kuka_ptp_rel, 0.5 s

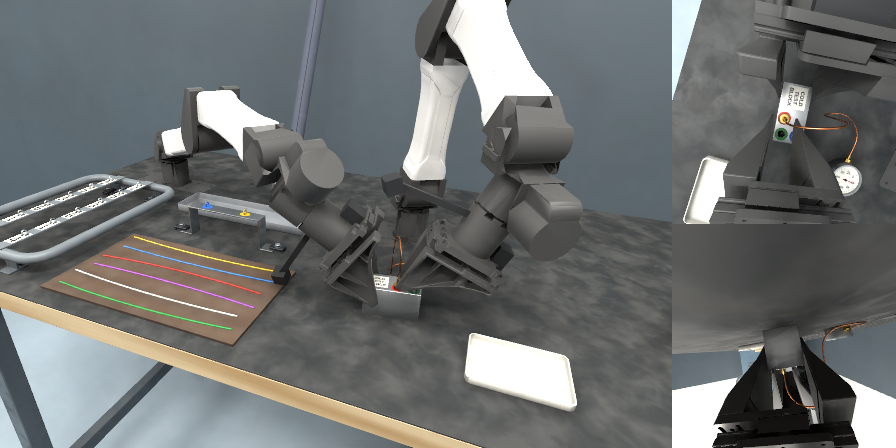R joints 60 73 25 37 55 -29, 316 309 25, -21 79 -58, -97 -25 2, 40. L joints -36 8 118 63 66 65, 317 354 64, 12 -41 -90, -97 -23 -3, 27. Camera 810 461 380, -83 -36 -43, -41 91 4

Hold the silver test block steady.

R: PTP_REL {A1 -0.01, A2 -0.57, A3 1.24, A4 -0.81, A5 0.00, A6 0.09}
R: GRIP(35.0)
L: PTP_REL {A1 1.00, A2 1.48, A3 -0.20, A4 0.23, A5 -0.02, A6 -0.02}
L: GRIP(20.4)
